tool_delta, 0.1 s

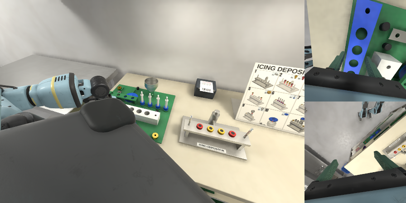R 424 104 -125, 0 100 0, -67 0 75, 110. L -212 500 404, 0 100 0, 31 0 95, 62. Base. Head 48 43. Camera 1409, 0 68 74, 100 0 0

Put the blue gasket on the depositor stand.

R500500500 L500500500500500500478 B500500500 E500500
